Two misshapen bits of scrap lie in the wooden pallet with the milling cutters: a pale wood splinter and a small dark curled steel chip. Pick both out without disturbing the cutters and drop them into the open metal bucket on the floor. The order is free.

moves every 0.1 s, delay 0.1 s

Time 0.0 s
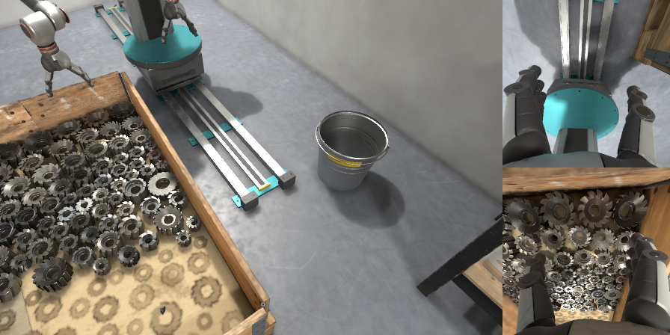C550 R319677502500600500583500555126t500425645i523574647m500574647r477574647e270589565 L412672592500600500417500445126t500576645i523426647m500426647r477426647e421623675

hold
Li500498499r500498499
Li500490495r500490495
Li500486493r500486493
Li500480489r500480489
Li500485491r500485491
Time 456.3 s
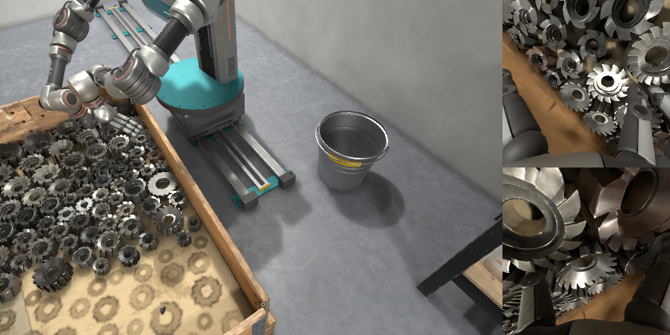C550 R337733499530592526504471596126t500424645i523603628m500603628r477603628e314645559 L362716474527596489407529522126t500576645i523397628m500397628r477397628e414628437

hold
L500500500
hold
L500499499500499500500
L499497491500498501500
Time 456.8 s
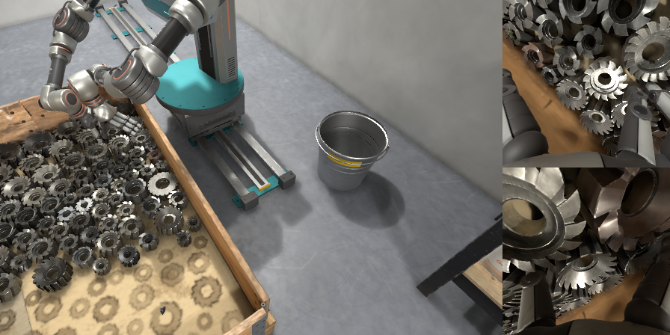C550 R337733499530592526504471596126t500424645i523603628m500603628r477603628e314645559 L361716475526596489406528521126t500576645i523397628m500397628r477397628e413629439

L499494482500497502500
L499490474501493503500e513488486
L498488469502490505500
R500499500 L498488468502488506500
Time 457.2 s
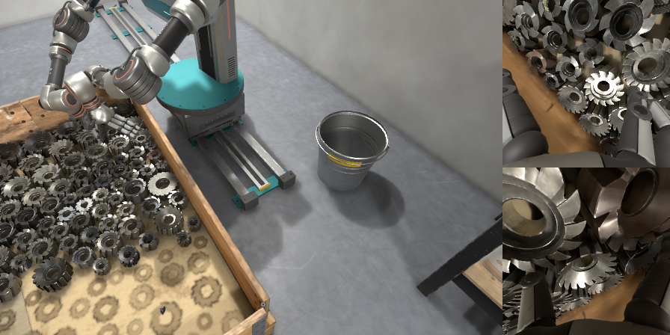C550 R337733499530592526504471596126t500424645i523603628m500603628r477603628e314645559 L360713466524597491404525514126t500576645i523397628m500397628r477397628e419625433

R500497500 L499489470502486507500
R500493500 L499491475502485508500
R500489500 L500493480501486507500
R500485500 L500495486500486507500
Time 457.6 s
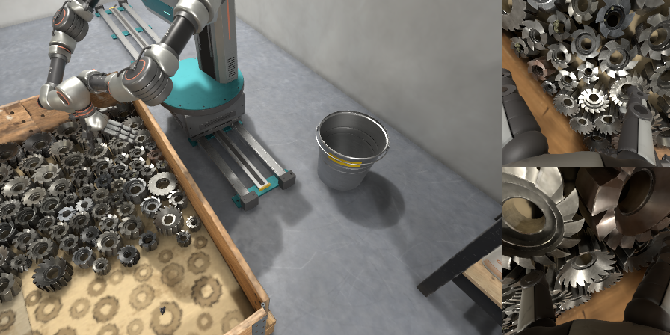C550 R337731499529592526504471596126t500424645i523603628m500603628r477603628e312643560 L359708454514599499401514493126t500576645i523397628m500397628r477397628e429622427

R500481500 L500496490500485508500
R500478500 L501498494500485508500
R500478501 L501499497499483507500
R500480502501499499500 L500500499499470504500
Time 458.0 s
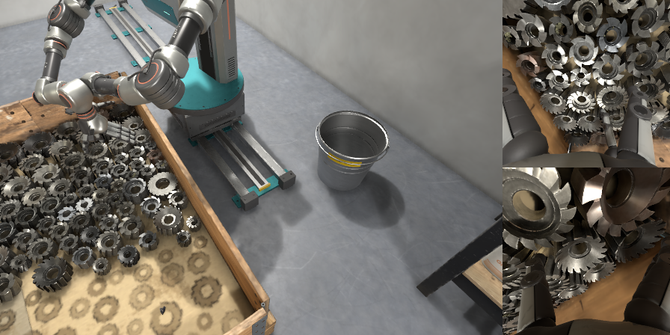C550 R337723499529592526504471596126t500424645i523603628m500603628r477603628e309641561 L359707450504600500404504474126t500576645i523397628m500397628r477397628e435623425

R500483505502499498500 L500500500500457502500
R499487506503499498500 L500500500500451500500
R499490507503498498500 L500500500500450500500
R499495506503498498500 L500501500500450500500e503509503
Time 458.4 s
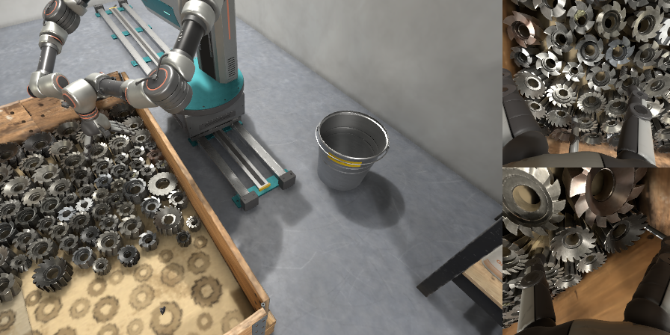C550 R337716501531591529502469595126t500424645i523603628m500603628r477603628e306638562 L359707450500600500434500425126t500576645i523397628m500397628r477397628e439627426

R499500505502499498500 L501500500500449500500
R500502503501499498500 L500500500500449500500
L500500500500450500500
L500500500500450500500
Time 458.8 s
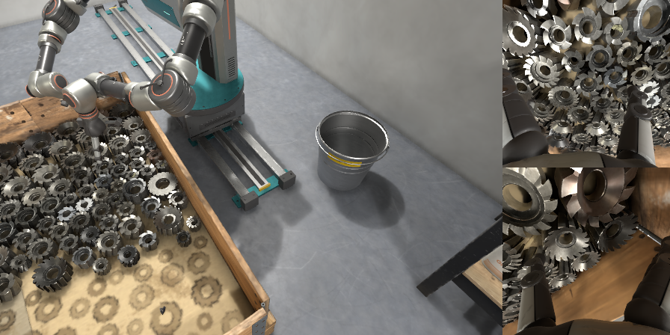C550 R336715503533589532499466594126t500424645i523603628m500603628r477603628e306638563 L359707450500600500506500400126t500576645i523397628m500397628r477397628e441632427

L500501500500450500500
L500501500500450500500
L500500500500449500500e502511506
L500500500500449500500
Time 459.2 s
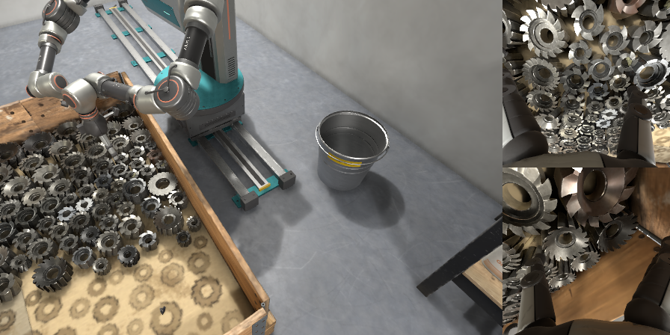C550 R336715503533589532499466594126t500424645i523603628m500603628r477603628e306638563 L359707450500600500580500440126t500576645i523397628m500397628r477397628e442639431

L500500500500450500500
L500500500500450500500
L500500500500450500500
L500500501500450500500
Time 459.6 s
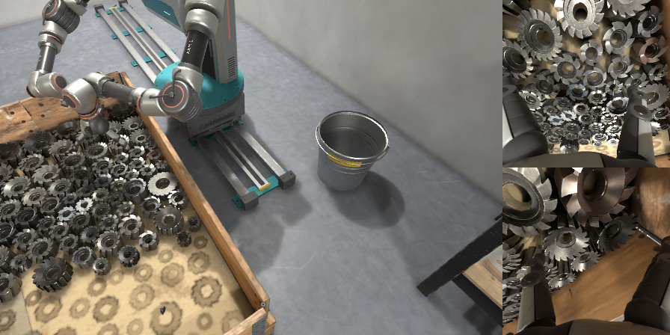C550 R336715503533589532499466594126t500424645i523603628m500603628r477603628e306638563 L359707450500600500599500514126t500576645i523397628m500397628r477397628e444646435

L500500501500450500500e501513509
L500500500500450500500
L500500500499452500500
L500501501497464501500
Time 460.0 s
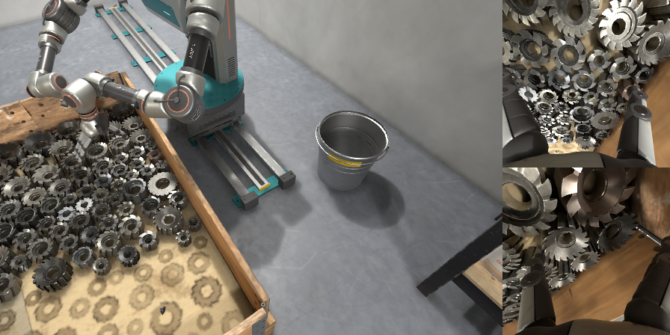C550 R336715503533589532499466594126t500424645i523603628m500603628r477603628e306638563 L359707450500600500562500579126t500576645i523397628m500397628r477397628e444652439

L499501502494477503500
L496502504493483503500
L494503507493484502500
L492504508492484502500
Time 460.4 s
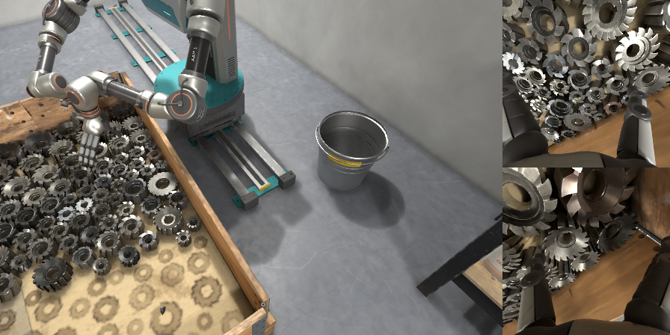C550 R336715503533589532499466594126t500424645i523603628m500603628r477603628e306638563 L358707451497600493532507594126t500576645i523397628m500397628r477397628e444655442

L490505509492484502500
L487506511492484501500e482508515
L486508514492484500500e478507517
L485508514493485500500
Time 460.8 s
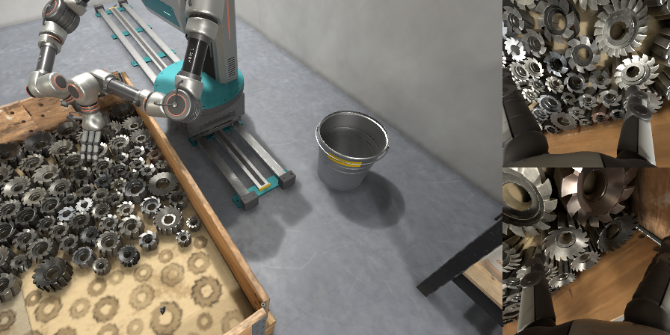C550 R336715503533589532499466594126t500424645i523603628m500603628r477603628e306638563 L353710455499598479504521598126t500576645i523397628m500397628r477397628e436660451

L485507514494488500500
L487506512496492500500
L491504508497495500500
L495502504
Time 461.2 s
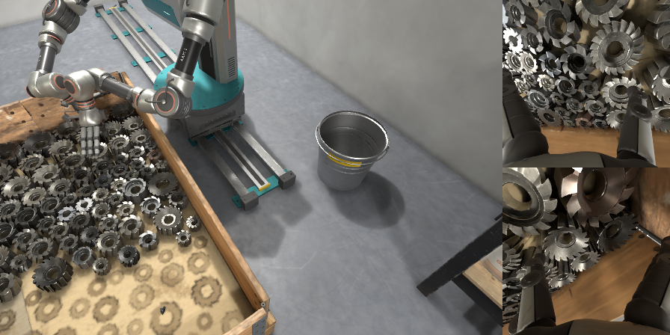C550 R336715503533589532499466594126t500424645i523603628m500603628r477603628e306638563 L347713461503596472488528595126t500576645i523397628m500397628r477397628e428663458

hold
L500500500500500500500
hold
Le500497497
Le498487485
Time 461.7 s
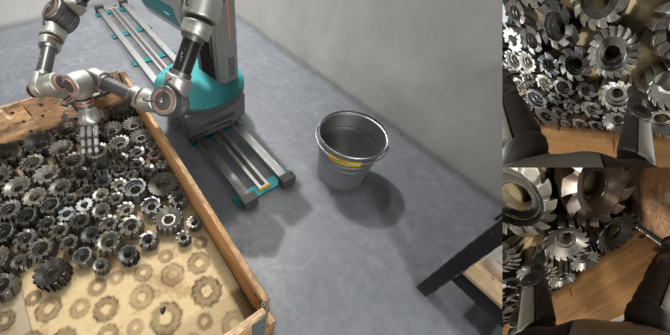C550 R336715503533589532499466594126t500424645i523603628m500603628r477603628e306638563 L347713461504596471487529595126t500576645i523397628m500397628r477397628e427662458

Le494476474
L500500500e492471472
Le490467473
L500500500e488465475
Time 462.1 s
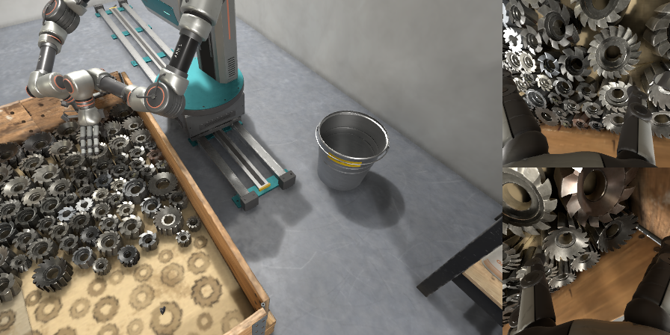C550 R336715503533589532499466594126t500424645i523603628m500603628r477603628e306638563 L347713462503596471487530595126t500576645i523397628m500397628r477397628e424650447

Le487464478
Le485463482
Le486465486
hold
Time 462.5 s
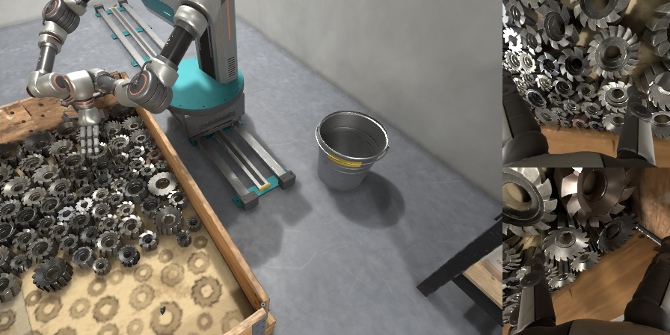C550 R336715503533589532499466594126t500424645i523603628m500603628r477603628e306638563 L347713461503595470487530595126t500576645i523397628m500397628r477397628e417635439

hold
hold
Lt500511494
hold
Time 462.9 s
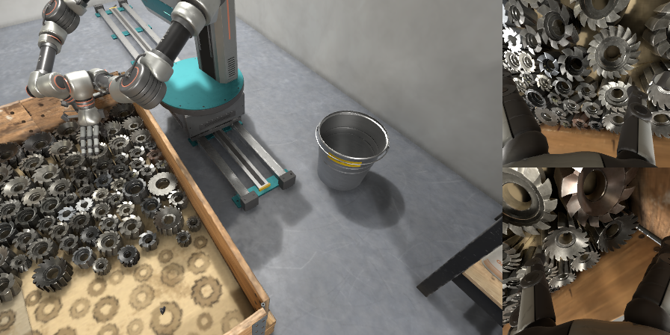C550 R336715503533589532499466594126t500424645i523603628m500603628r477603628e306638563 L347713461503596471487529595126t500576645i523397628m500397628r477397628e417634439

hold
hold
hold
hold
hold
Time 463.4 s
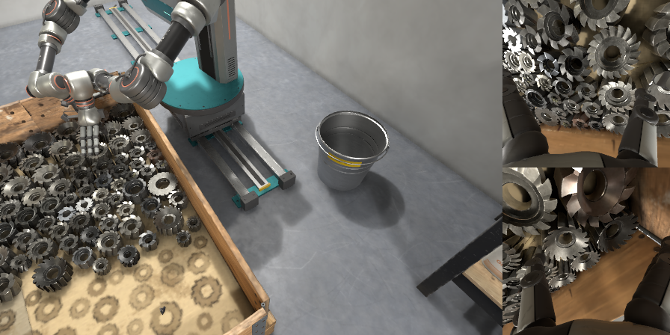C550 R336715503533589532499466594126t500424645i523603628m500603628r477603628e306638563 L347713461504596471487529595126t500586639i523397628m500397628r477397628e417634439

hold
hold
Rt500484490
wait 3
Rt500497498
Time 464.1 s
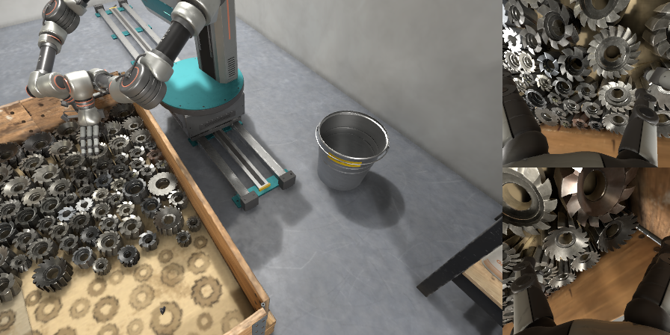C550 R336715503533589532499466594126t500410636i523603628m500603628r477603628e306638563 L347713461504596471487529595126t500586639i523397628m500397628r477397628e417634439

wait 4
Rt500499499
Rt500496497m500501499
Rt500492493m500500499
Rt500490491i500499500m500499500r500499500
Rt500492492
hold
